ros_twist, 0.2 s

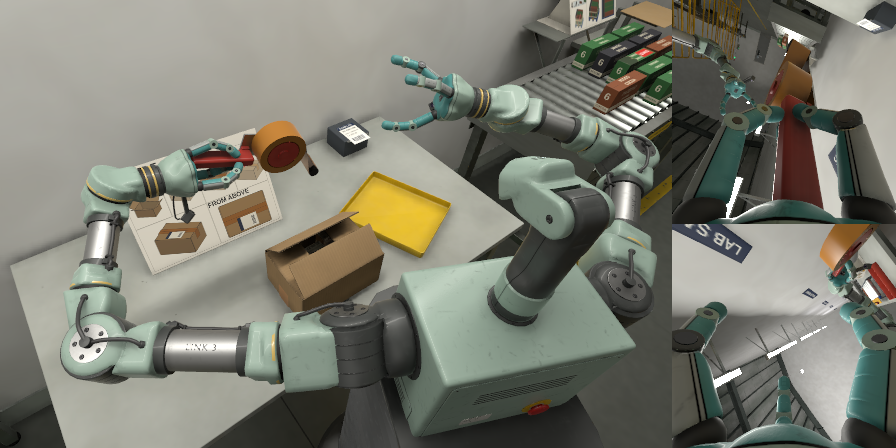R 484 29 589, 17 97 16, -93 21 -29, 134, tips 0 -76 147, 65 38 147, -65 37 147. L 479 361 447, 36 -93 -13, 56 32 -77, 14, tips 0 20 145, 9 -3 144, -14 -9 145. Base. Camera -216 334 1015, 64 -19 -74, -21 -98 6

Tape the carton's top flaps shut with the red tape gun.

right_twist: {linear: {x: 0.037, y: 0.050, z: -0.024}, angular: {x: 0.24, y: 0.71, z: -0.06}}
right_gripper: {position: 0.134}
right_thumb: {thumb_x: 0.000, thumb_y: 0.000, thumb_z: 0.000}
right_index: {index_x: 0.000, index_y: 0.000, index_z: 0.000}
right_middle: {middle_x: 0.000, middle_y: 0.000, middle_z: 0.000}
left_twist: {linear: {x: -0.079, y: 0.146, z: -0.041}, angular: {x: 0.60, y: 0.30, z: 0.02}}
left_gripper: {position: 0.000}
left_thumb: {thumb_x: 0.000, thumb_y: 0.000, thumb_z: 0.000}
left_index: {index_x: -0.004, index_y: -0.005, index_z: 0.002}
left_middle: {middle_x: -0.009, middle_y: -0.001, middle_z: 0.005}
cmd_vel: {linear: {x: 0.000, y: 0.000}, angular: {z: 0.00}}
